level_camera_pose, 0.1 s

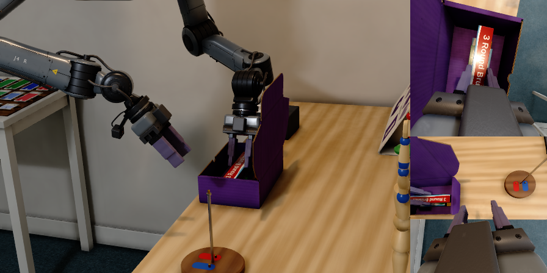R -87 554 1388, 63 77 -13, -21 0 -98, 56. L 54 665 1589, -15 90 -41, -94 0 34, 33. Base. Camera 730, -2 35 94, 100 5 0
R478639597563577487479500402056 L513666647485590459406500534033 B500500500

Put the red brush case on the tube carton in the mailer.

L514669648485590459406500534031
